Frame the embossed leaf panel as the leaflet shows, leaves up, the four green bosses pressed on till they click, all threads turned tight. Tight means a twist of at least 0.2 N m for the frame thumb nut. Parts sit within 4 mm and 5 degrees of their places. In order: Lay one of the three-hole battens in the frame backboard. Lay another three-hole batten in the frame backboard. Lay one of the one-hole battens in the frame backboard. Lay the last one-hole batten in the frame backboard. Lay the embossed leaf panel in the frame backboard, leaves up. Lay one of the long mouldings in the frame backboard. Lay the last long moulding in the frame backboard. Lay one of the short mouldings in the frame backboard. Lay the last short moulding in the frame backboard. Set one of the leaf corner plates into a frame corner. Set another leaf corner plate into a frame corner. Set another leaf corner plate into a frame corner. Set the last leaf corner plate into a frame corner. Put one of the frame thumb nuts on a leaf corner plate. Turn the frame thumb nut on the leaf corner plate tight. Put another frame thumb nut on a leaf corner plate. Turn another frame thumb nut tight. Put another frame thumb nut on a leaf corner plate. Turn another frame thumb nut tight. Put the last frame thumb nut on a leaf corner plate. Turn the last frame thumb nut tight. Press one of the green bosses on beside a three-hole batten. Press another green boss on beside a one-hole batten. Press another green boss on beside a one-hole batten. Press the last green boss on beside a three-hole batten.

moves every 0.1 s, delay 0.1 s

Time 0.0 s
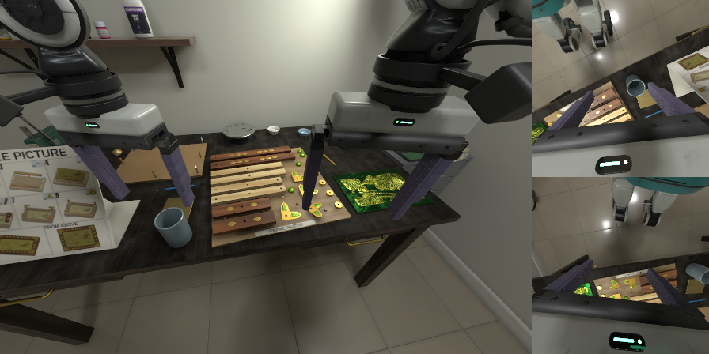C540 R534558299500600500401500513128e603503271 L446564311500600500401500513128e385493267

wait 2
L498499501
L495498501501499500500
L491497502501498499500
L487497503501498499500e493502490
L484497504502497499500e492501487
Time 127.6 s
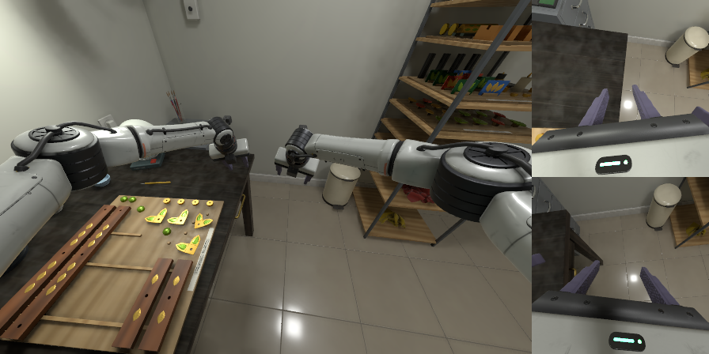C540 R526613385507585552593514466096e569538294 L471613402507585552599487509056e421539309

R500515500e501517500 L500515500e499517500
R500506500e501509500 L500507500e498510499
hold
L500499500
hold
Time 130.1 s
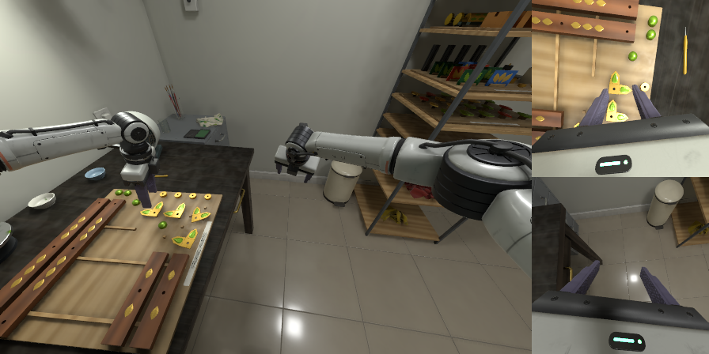C540 R526612385507585552593514466096e569537294 L396612352477597499472494596056e380534284

L463501475501470495500
L462501474502470495500e481499472
L461500474502470495500e481500468
L460500473503470496500e482504467
L457500472503470496500
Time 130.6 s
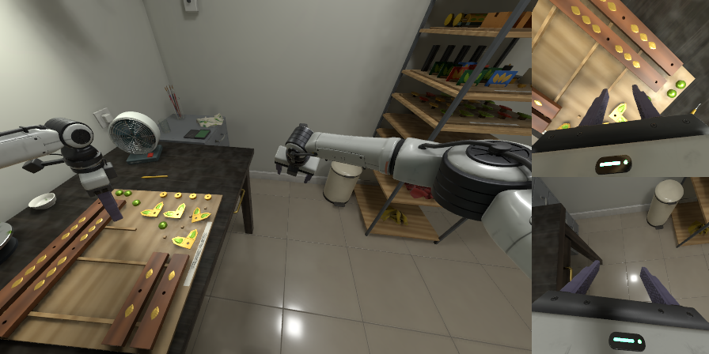C540 R526612385507585552593514466096e569537294 L375613338491599493423497563056e369536267

L454500471504470496500
L452500470504472497500
L452500470504474498500
L458500475503480499500
L468500481502488500500
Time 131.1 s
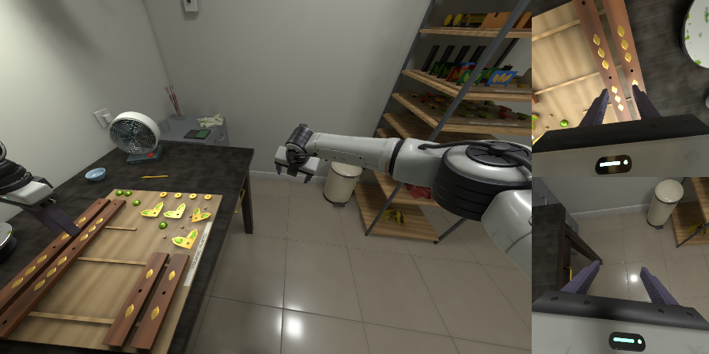C540 R526612385507585552593514466096e569537294 L352613323499600498402500518056e363538250

L482500489
hold
L500500500500500500500
hold
hold
L500511500
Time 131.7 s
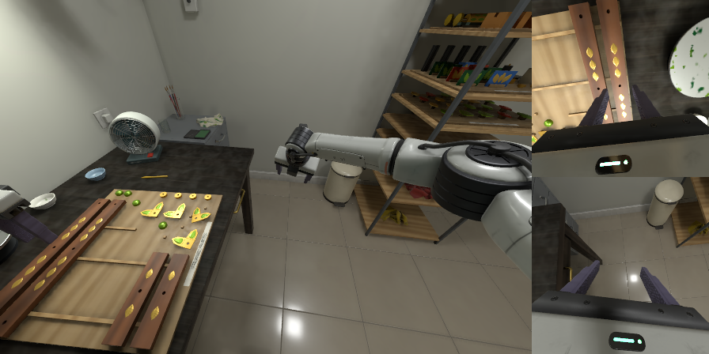C540 R526612385507585552593514466096e569537294 L343613317500600500400500507056e362538245

L500522501
L500524500
L500520500
L500516500
L500514501
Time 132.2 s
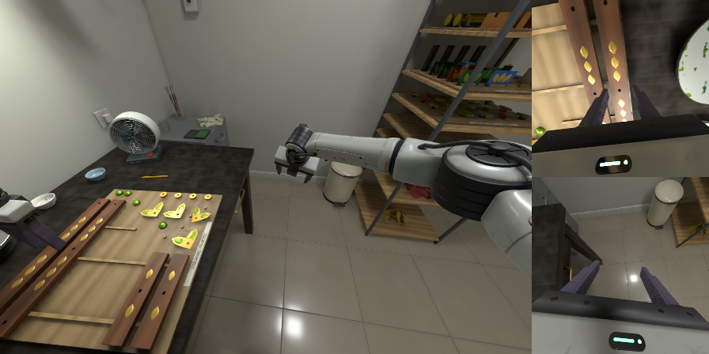C540 R526612385507585552593514466096e569537294 L343623317500600500400500507056e363539247

L500508500
hold
L500500500
L500500500500500501460
L500500500500500501460
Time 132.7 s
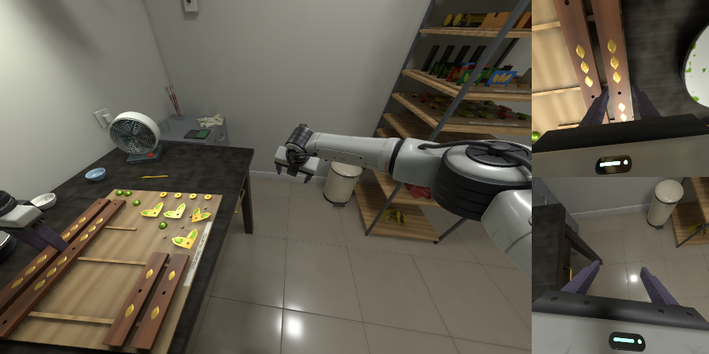C540 R526612385507585552593514466096e569537294 L343626318500600500400500507056e363539248

L500500500500500500460
hold
L500500500500500500460
L500500500500500500490
L500500500500500500490
L500500500500500500490
hold
